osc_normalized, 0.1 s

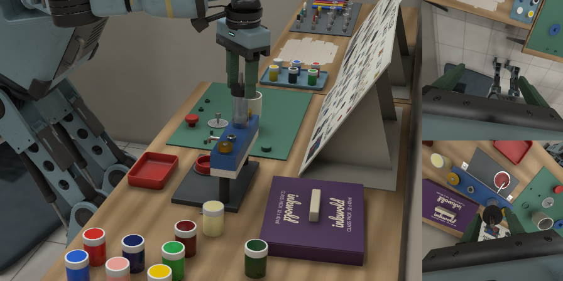R 581 -441 201, 0 0 -100, -73 68 0, 48. L 353 238 357, 0 0 -100, 0 -100 0, 110. Camera 849 -1649 703, -23 86 -45, 96 26 1

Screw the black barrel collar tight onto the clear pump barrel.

[0.000, 0.000, 0.000, 0.000, 0.000, 0.299, 0.03, 0.000, 0.000, 0.000, 0.000, 0.000, 0.000, -1.00]
